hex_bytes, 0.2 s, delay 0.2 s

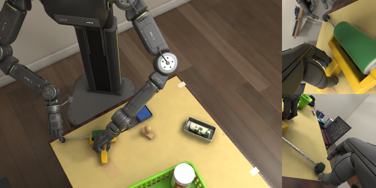R -349 1318 598, 9 94 -33, 11 -34 -93, 21, tips 12 16 104, 12 63 105, 6 36 62, -8 34 56, -18 33 50. L -156 1334 537, 5 93 -37, 99 0 14, 21, tips 12 -22 105, 20 -55 105, 5 -56 106, -9 -34 55, -18 -33 50. Base. Camera 2107, 1 85 53, 100 -1 0

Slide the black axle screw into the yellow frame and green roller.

800800800800800800BEC800800800800800800800800800800800800800800800800800800800800800F908027F17F78008127F98028198038018017E38027FF7DF800800800
